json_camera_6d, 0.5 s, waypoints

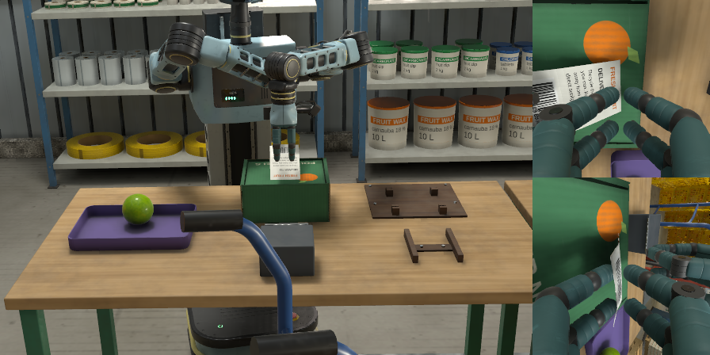R 48 -86 1925, 0 81 -58, -3 -58 -81, 6, tips 19 -12 130, 19 10 130, -19 10 130, -19 -11 131. L 45 -58 1840, 3 94 34, -3 34 -94, 3, tips 18 10 131, 19 -10 131, -19 -10 131, -19 10 131. Base. Camera 792, -3 -93 -36
{"right": {"position": [0.048, -0.086, 1.925], "rotation": [0.999, -0.016, -0.028, -0.032, -0.582, -0.813], "gripper": 0.006, "thumb": [0.019, -0.012, 0.130], "index": [0.019, 0.010, 0.130], "middle": [-0.019, 0.010, 0.130], "ring": [-0.019, -0.011, 0.131]}, "left": {"position": [0.045, -0.058, 1.840], "rotation": [0.999, -0.019, -0.034, -0.026, 0.337, -0.941], "gripper": 0.003, "thumb": [0.018, 0.010, 0.131], "index": [0.019, -0.010, 0.131], "middle": [-0.019, -0.010, 0.131], "ring": [-0.019, 0.010, 0.131]}, "base": [0.000, 0.000, 0.000]}

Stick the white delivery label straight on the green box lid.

{"right": {"position": [0.048, -0.065, 1.951], "rotation": [0.999, -0.016, -0.027, -0.032, -0.580, -0.814], "gripper": 0.006, "thumb": [0.019, -0.012, 0.130], "index": [0.019, 0.010, 0.130], "middle": [-0.019, 0.010, 0.130], "ring": [-0.019, -0.012, 0.131]}, "left": {"position": [0.047, -0.039, 1.865], "rotation": [0.999, -0.019, -0.034, -0.025, 0.337, -0.941], "gripper": 0.004, "thumb": [0.019, 0.010, 0.131], "index": [0.019, -0.010, 0.131], "middle": [-0.019, -0.011, 0.131], "ring": [-0.019, 0.010, 0.131]}, "base": [0.000, 0.000, 0.000]}
